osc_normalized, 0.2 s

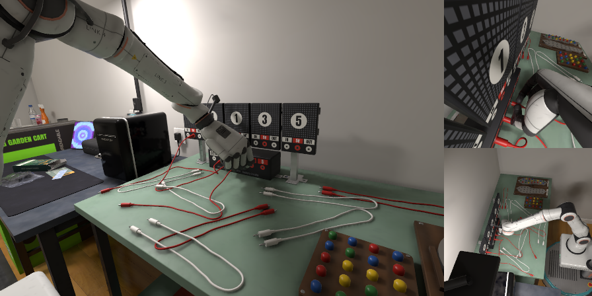R 724 -1 818, 40 12 -91, -3 -99 -15, 0, tips 24 54 154, 26 79 157, 9 64 89, -14 61 79, -31 60 72. Base. Camera 125 -385 1097, 77 58 -28, 59 -81 -6

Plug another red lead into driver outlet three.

[0.007, 0.000, 0.001, 0.000, 0.000, 0.000, 1.00, 0.003, 0.022, -0.016, 0.009, -0.028, -0.022, 0.000, 0.000, 0.000, 0.000, 0.000, 0.000, 0.000, 0.000, 0.000, 0.000, 0.000, 0.000]
